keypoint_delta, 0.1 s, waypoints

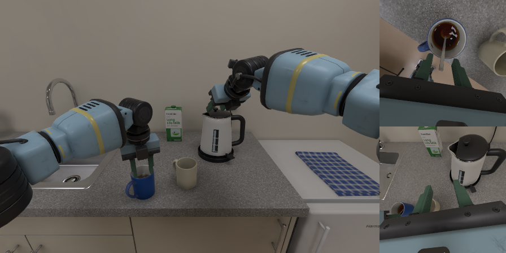R 92 181 599, -28 65 71, 93 1 36, 44. L -152 359 479, -1 100 6, 91 -1 41, 40. Camera 481, 0 39 92, 100 0 0

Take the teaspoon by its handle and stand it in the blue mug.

R500500500500501499500501499 L500499500501500500501500500
